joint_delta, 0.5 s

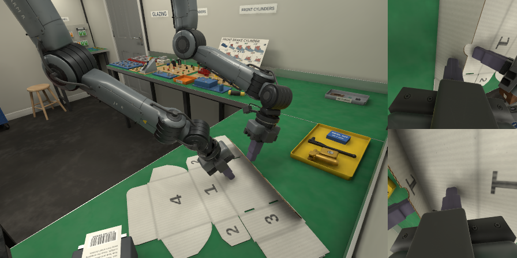R joints -2 -9 -28 59 -11 -37 62, 351 98 16, 23 45 -86, -39 -77 -51, 0. L joints 3 -8 16 72 -38 -82 -6, 380 176 59, -14 -27 -95, -45 -84 30, 0. Torso joints 699. Base. Camera 651 -334 498, -63 59 -50, 71 70 -6

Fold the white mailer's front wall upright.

R506498500483504509498500 L503509474442521550498500 T498 B500500500
